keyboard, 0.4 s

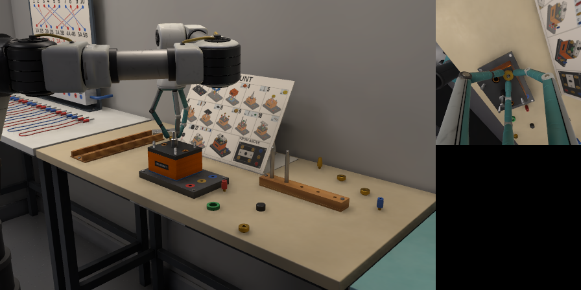R -137 418 1390, 0 100 0, 99 0 -17, 23, tips 0 -18 198, 16 10 199, -16 9 199. Base. Camera 532, 0 31 95, 100 1 0

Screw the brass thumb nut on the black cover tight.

> f4 q46 x1
